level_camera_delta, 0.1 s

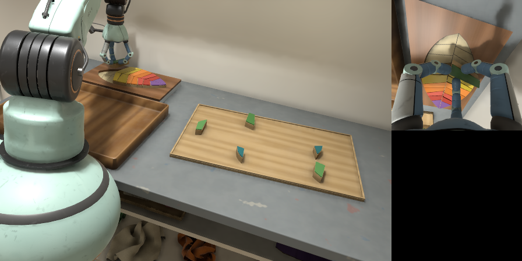R -251 532 1325, -2 100 -3, 57 4 82, 23, tips 0 -20 132, 17 8 133, -17 9 133. Base. Camera 600, 5 51 86, 100 -10 0

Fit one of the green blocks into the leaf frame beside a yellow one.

R500502500500500500485t500501500i491499496m508499495
